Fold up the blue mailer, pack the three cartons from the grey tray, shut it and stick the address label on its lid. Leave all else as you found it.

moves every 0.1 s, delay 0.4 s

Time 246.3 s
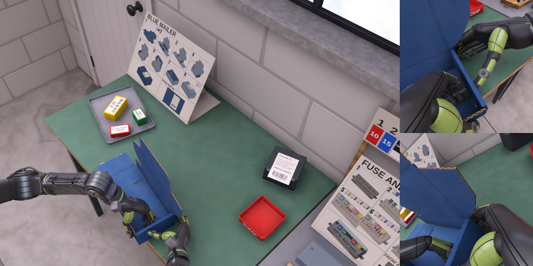C551 R473779384431538561570516569089t511496624i521600625m504600625r487600621l472599605e470761263 L454786380500588453412477458041t515480624i520424625m504424625r487424621l472422609e361762408

Rt506502501 L499506498i501500501
Rt507502501 L499507498
Rt507501501i500499501 L499507497i501499501
Rt507501501m499498501 Li501498500r499497502
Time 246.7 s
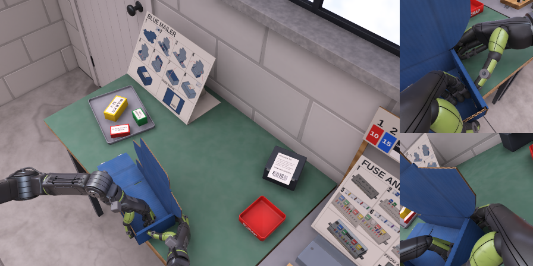C551 R473779383431538561570516570090t512495624i521600625m504600625r487600621l472599605e470761263 L455786380501588453412478458041t515481624i521426625m504424625r488425621l472422609e361763408

Rt508501501 Lt499497500i501497500r499497502
Ri501499500 Li502496500
Lr499496502
R498498500499498501500t508500500 L498508497t499496500i502495500r498495502
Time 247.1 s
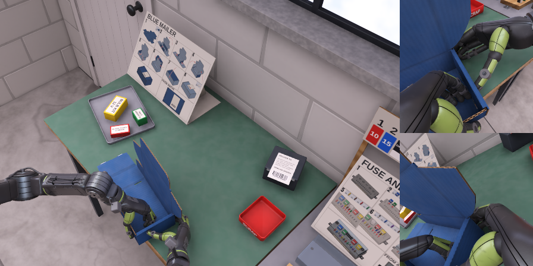C551 R473779383431538561570516570090t513495624i521600625m504600625r487600621l472599605e470761263 L455787380501588453412479458042t516483624i521428626m504424625r488426620l472422609e361763408

R500496499497495502500 L498509497
R500494499495497506500m500497500 Li501494501r498494503
R499492500494501509500
R497493501495506508500t497500500 Lt499496500r497493503
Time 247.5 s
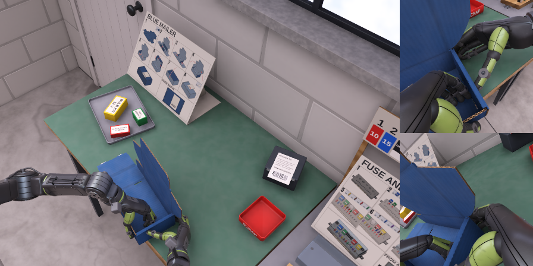C551 R473780383431538561570515570090t514495625i521600626m504600626r487600621l472599605e470761263 L455787380501589454412479458042t516483624i521427625m504424625r488427620l472422609e361763408

R495495503496509505500t495499500i499498500m501495500 Li501494501r497492503
R494498503499508499500t494499500m501494500r501497501 Lt498496499r497491503
R494501502502506494500r501495501 Li502493500r497491503
R495503501504503493500m501494500 Lr497490503
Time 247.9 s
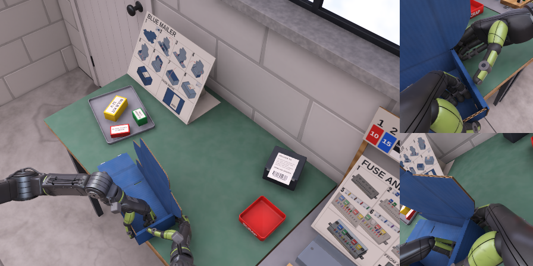C551 R473778383426536557566525571091t521495625i521600625m503602625r487602621l472599605e472759265 L455787380501589454412480458042t516482625i521427625m504424625r488427621l472422609e361763408

R495504501504501494500m501494500r500495501 Lr496490503
R495506501503500494500t496502500i500501500 Lr496489503
R494508501503500493500t493502499 Li502494501
R494509502503501493500t491503499 Lr496488503
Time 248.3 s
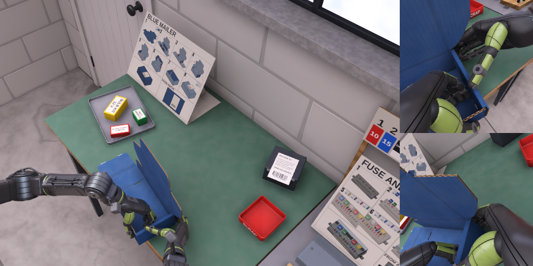C551 R472777384433538564574526562092t517493625i521599625m504601625r487602621l472599605e471760264 L455787380502589454412480458041t515481624i521426625m504424625r488427621l472422609e361763408

R494510501503501493500t489504500 Lr496487503
R494509501502500494500t488505500m500497500
Rt483506501m500498500r501500500 Lt500497500i503495501r496487503
Rt481506501 Lr495486503
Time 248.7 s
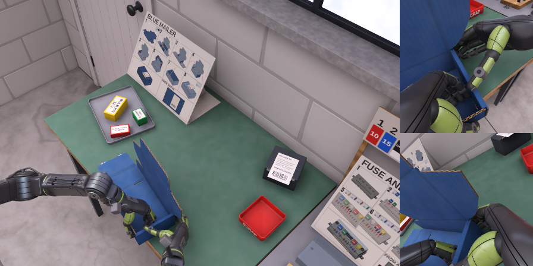C551 R472778384437539567576515563093t525491624i521600625m504598625r487599622l472599605e470761262 L455787380501589455412480457042t515481624i520425625m504424625r488427621l472422609e361763408

Rt479506501 L499510498497501501500
Rt477506501m501498501 Lr495485502
Rt476506500r500500499 Li504496500
Rt474507500 L499509498r495484502
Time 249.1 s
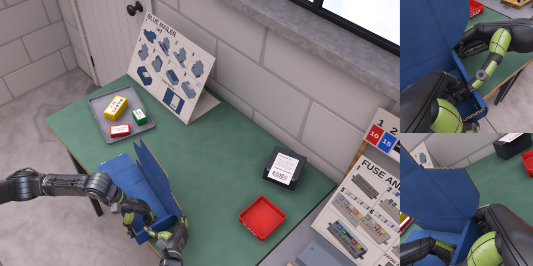C551 R472778384439540568577511563092t528492623i521600625m504599625r488599622l472599605e469761261 L455787380501589455412480457042t515481624i520424626m504424625r488427621l472422609e361763408

R496509503499500498500t476506499 L497505499498501501500t500498500
R496508503498500500500t474506499 L494500501499501500500t500501500i504494500m500498500r494481502l500498500
R497508502497500500500t473507499i501499500r500500501 L491498505501503499500t500502500
R497507501497500500500t473508499 L490498509502506498500t500506500i503495500m500496500r496483500l500496500
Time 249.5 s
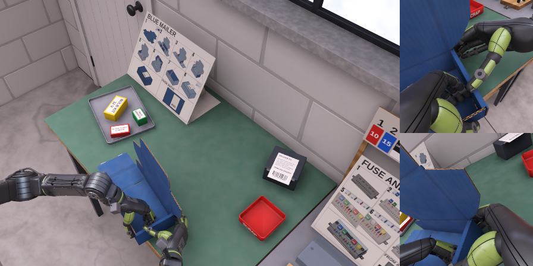C551 R472778384438540568577511563092t526493624i521600625m504599625r488599622l472599605e469761261 L455787380502589454412480457042t515481624i520424626m504424625r488426621l472422609e360763408

Rt473509498r499500501 L489499512503508498500i499499500r497488499
Rt474509498i500501500m499498500 L488498511504508498500t500506500i497500500m500496500r498491499l500496500
R496508500t474510498 L488497511504508497500t500505500m500497500l500497500
Rt474511498 L489496510504508497500t500505500i498498500m500495500r504507500l501495500
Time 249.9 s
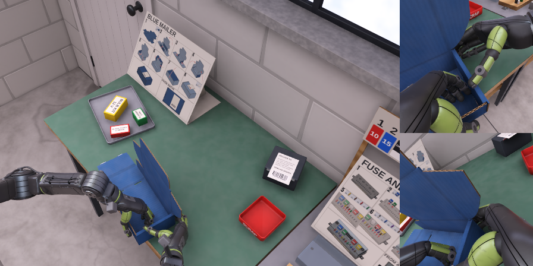C551 R472778384437539567576515563092t522492624i521600625m505599626r488600621l472599605e470761262 L453785380502590456411481459045t515481624i524419626m504423625r485415623l472421610e359762409

Rt474511498 L490497511504508497500t500504500r505510500
Rt474512498 L490499511504508497500t500505500i500496500m500495500r505509499l501497500
L491500512504508497500i500497500l500498499
Rt474512498r501499500 L491501512505508497500t500505500i500496500m500496500r501499500l500496499
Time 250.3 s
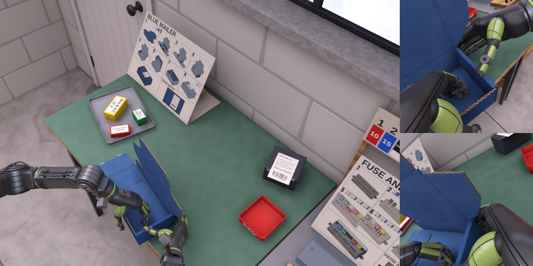C551 R472777385437539567576517562093t519492624i521600625m504599625r487600622l472599605e470761263 L448785385500592461406487468054t515487624i522418626m504419625r482402622l472416610e353761413

Rt474513498m500498500 L492501513505508497500i500496500m500497500
Rt473513498 L491502513504508497500t500505500i500495500m500495500r500496500l499494498
L492501513504508497500r500496500
Rt474513498m501498500 L492502512504508497500r500497500
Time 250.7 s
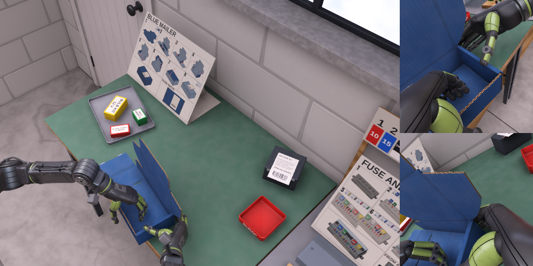C551 R472777385437539567576518562093t518492624i521600625m504599625r487601622l472599605e470761263 L444785391500594467402493481064t515493624i521414626m504413625r488412621l473412610e348759416

Rt474514498i500499500 L496507508503505498500
Rt475514498 L499513504
Rr500498500 L501515500
Rt476514498 L500514500
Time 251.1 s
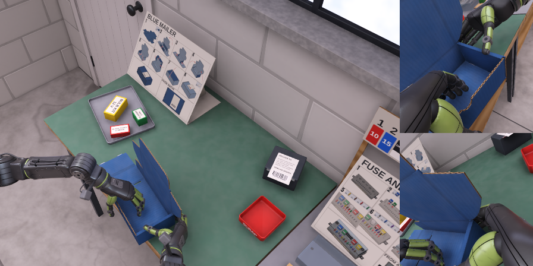C551 R472777385437539567576518562092t517492624i521600625m503600625r488601622l472599605e470761263 L441786397500596474400498493074t514498624i521409626m504408625r488408622l472407608e343756418

R498510500500498497500 L498513498500499501500
R498510501500496497500e503497501 L496512497499497503500
R498510503500494496500e505495502 L494512495498495504500m499498501r498497500
R497510504500493496500r501497500e505496505 L493511493498493504500r498498501
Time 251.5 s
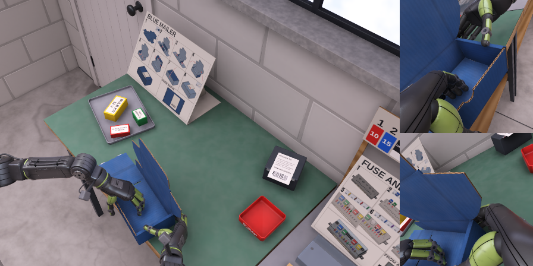C551 R472777385436539567576518562091t517493624i521599625m504600625r487601621l472599605e470761263 L441789399502597476400501495074t514498624i521408626m504410625r488409621l472406608e341757418

R497511503500492497500i500500501r501497500 L491511492498492504500
R496511503500491497500t477513498m500497501 L491511491498492505500r499502501
R496510503500491497500r500497501 L491511491497493505500m501505502r499505501
R496510502501492497500i500499500 L492510492497494505500m501507502r500508501
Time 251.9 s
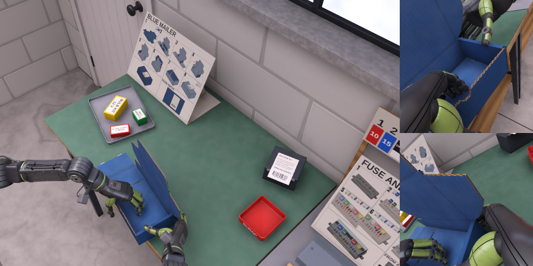C551 R471777385434539564573517566091t517494624i521599625m504600625r487601621l472599605e472759264 L440790398505597477400503491076t514498624i521408626m504407624r488406621l472406608e339758417

Ri500502499 L494510495m500507502r500508501
Lm499507502r500507501
R498510500i500499499 Lm499506501r500506501
Rt477512498i500498500m500496500 Lm499506501r500506501
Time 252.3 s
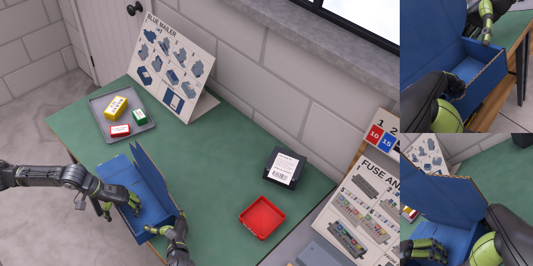C551 R470777386426539555565518574091t517494624i521600626m504600625r488600621l472599605e474757267 L438790395509597478402504479077t514498624i521408626m504404625r487403621l472406608e336760415

Rr499498501 Lm499506501r500506500
R498506499 Lm499507501r500507500
R498503499
R498503499 L494511497
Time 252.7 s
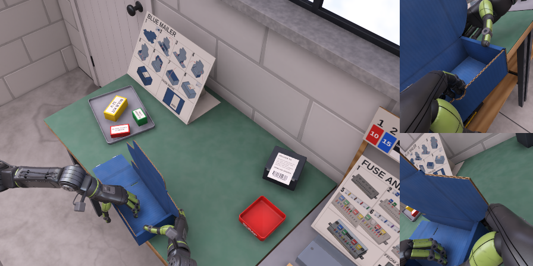C551 R470777387425539554563517575091t517494624i521600625m504600625r488600621l472599605e474757268 L438790395509597478403504477076t514498624i521408626m504406625r487406622l472406608e336761414

L492511495498499505500m499507501r500505501
Rt480512499r501497500 L491511494
L490511494m499509501
L490511494r500504501
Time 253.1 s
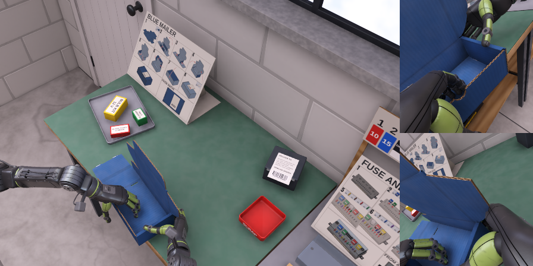C551 R470776387425539554563518575091t515494624i521600625m504600625r487600622l472599605e474757268 L438790395509597478403504477076t514498624i521408626m504407625r487408621l472406608e336761414

R499505499500499497500 L491511494m500508501
R502503500499499499500t482512498m500496500 L492511495r500504500
R505500500497499501500t483512499 Lm500511500r500504500
R511499496497500501500t485511499r501498501
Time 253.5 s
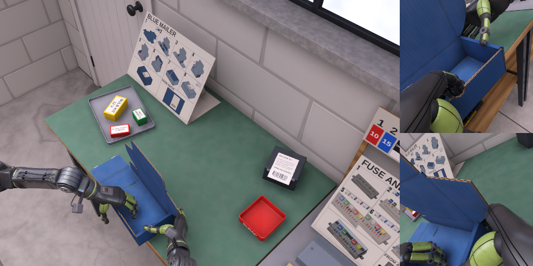C551 R470776387425539554563517575090t514494624i521600625m504600625r487600622l472599605e474757268 L436790394510597478403504476076t514498624i521408626m504407625r487409622l472406608e334761414

R517499491498500500500t488509499
R521499485m500500501r500501500 Lm500511500r500503501
R521497482t503504500i500494500m500495500r500497499l500496502 Lr500502501
R520497478503501496500t514505501i500487500m500488500r499490499l500490504
